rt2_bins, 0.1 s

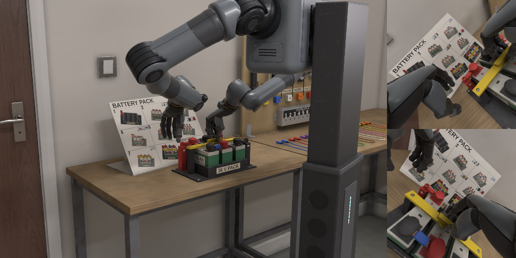R 401 -113 127, -1 -1 -100, 98 -19 -1, 8, tips 17 35 123, 25 60 124, 6 59 124, -14 58 121. L 468 50 156, 1 0 -100, -86 50 -1, 45, tips 16 -16 124, 26 -77 125, 6 -77 124, -15 -77 121. Base. Camera -563 1270 538, 60 -77 -22, -79 -61 0

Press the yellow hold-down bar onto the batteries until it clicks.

0 128 128 128 128 128 128 255 128 128 128 128 128 128 128 128 128 128 128 128 128 128 128 128 128 128 136 128 128 128 128 128 128 128 128 128 128 128 128 128 128 128
